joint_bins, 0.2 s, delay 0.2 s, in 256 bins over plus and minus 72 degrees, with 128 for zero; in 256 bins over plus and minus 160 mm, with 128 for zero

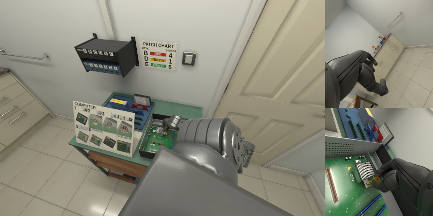R joints -35 33 21 106 15 -50 43, 303 -494 84, -1 2 -100, 76 -65 -2, 11, tips 13 28 104, 20 52 106, 5 50 105, -8 34 48, -18 35 43. L joints 13 53 -8 126 29 -64 26, 529 300 378, 41 8 -91, -90 15 -40, 28, tips 13 -11 91, 13 -67 92, 5 -36 62, -8 -34 55, -18 -33 50. Torso joints 922. Base. Head -60 46. Camera 90 -71 773, 35 -61 -72, -87 -50 0

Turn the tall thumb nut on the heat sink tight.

128 128 128 128 126 127 131 0 128 128 128 128 128 128 128 128 128 127 129 127 128 128 128 128 128 128 128 128 128 128 90 128 128 128 128 128 128 128 128 128 128 128 128 128 128 128 128 128 128 128 128 128
